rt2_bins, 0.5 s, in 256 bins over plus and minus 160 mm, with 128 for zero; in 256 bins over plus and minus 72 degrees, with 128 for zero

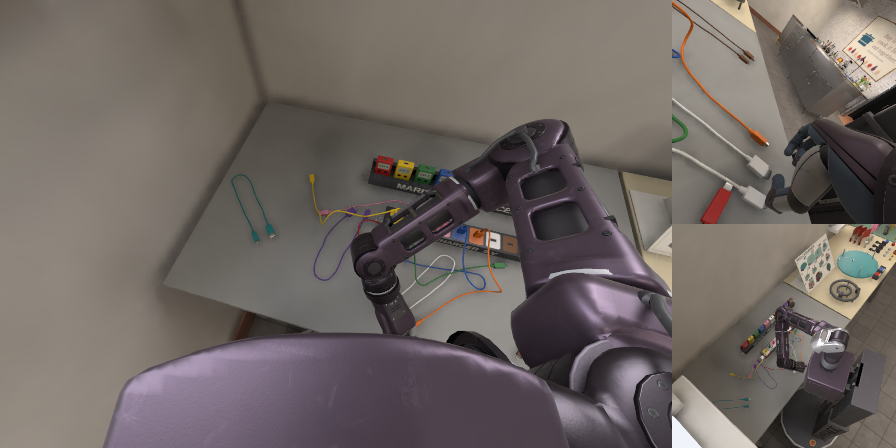R 191 -125 836, -2 -1 -100, -84 -54 3, 16, tips 14 19 91, 14 59 91, 5 36 62, -8 33 56, -18 33 50. Base. Head 0 63. Camera 114 -2 1433, 45 0 -89, 0 -100 0

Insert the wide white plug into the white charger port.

0 133 116 111 128 128 129 205 128 128 128 128 128 128 128 128 128 128 128 128 128 128 128 128 128 128 128 128
